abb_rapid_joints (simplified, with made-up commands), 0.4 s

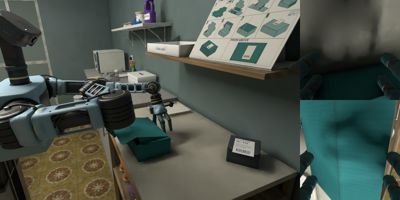R joints 98 23 -93 127 -117 93 102, 409 -11 1012, 54 2 -84, -84 -3 -54, 96, tips 19 -56 131, 19 56 131, -19 56 131, -19 -56 131. L joints 80 4 -73 41 -95 77 -54, 625 -4 939, 7 -34 -94, 1 -94 35, 80, tips 18 48 131, 19 -48 131, -19 -48 131, -19 48 131. Torso joints 694. Base. Camera 243 -801 1403, 35 88 -33, 93 -38 -4
T_ROB_R: MoveAbsJ [97.6,23.0,-92.6,127.3,-116.7,93.0,102.0], v10, fine, tool0;
T_ROB_R: g_MoveTo 96.0;
T_ROB_R: Set_thumb [18.7,-56.0,130.9];
T_ROB_R: Set_index [18.6,56.2,130.8];
T_ROB_R: Set_middle [-18.6,56.4,131.2];
T_ROB_R: Set_ring [-18.6,-56.3,131.1];
T_ROB_L: MoveAbsJ [79.9,3.6,-73.4,41.0,-94.7,77.3,-54.3], v10, fine, tool0;
T_ROB_L: g_MoveTo 79.6;
T_ROB_L: Set_thumb [18.2,48.1,130.9];
T_ROB_L: Set_index [18.6,-47.8,130.9];
T_ROB_L: Set_middle [-18.6,-48.3,131.4];
T_ROB_L: Set_ring [-18.6,47.8,131.0];
Set_torso [694.1];
Set_base [0.0,0.0,0.0];

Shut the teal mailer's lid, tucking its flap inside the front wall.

T_ROB_R: MoveAbsJ [97.3,23.5,-92.8,122.0,-117.3,90.3,96.9], v60, fine, tool0;
T_ROB_R: g_MoveTo 95.2;
T_ROB_R: Set_thumb [18.7,-56.2,131.3];
T_ROB_R: Set_index [18.6,55.7,130.6];
T_ROB_R: Set_middle [-18.6,56.4,130.6];
T_ROB_R: Set_ring [-18.6,-55.9,131.2];
T_ROB_L: MoveAbsJ [79.9,3.5,-73.4,40.9,-94.6,77.3,-54.4], v10, fine, tool0;
T_ROB_L: g_MoveTo 80.0;
T_ROB_L: Set_thumb [18.2,48.3,130.8];
T_ROB_L: Set_index [18.6,-48.2,130.9];
T_ROB_L: Set_middle [-18.6,-48.2,131.4];
T_ROB_L: Set_ring [-18.6,48.1,130.8];
Set_base [0.0,0.1,0.0];
